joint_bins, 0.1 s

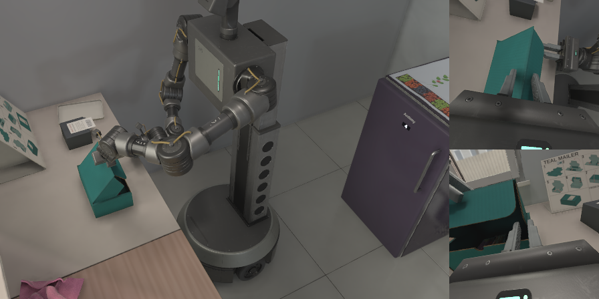R joints 10 17 -71 94 71 -12 12, 514 -142 107, 100 -4 -1, -4 -100 1, 16. L joints 80 16 -93 78 -50 11 60, 569 -29 189, -4 -61 -79, -100 6 0, 32. Torso joints 774. Base. Camera 854 1274 1457, -39 -61 -69, -86 51 3

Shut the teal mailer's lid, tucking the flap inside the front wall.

125 127 126 143 126 120 115 19 128 128 128 128 128 128 128 74 128 128 128 128
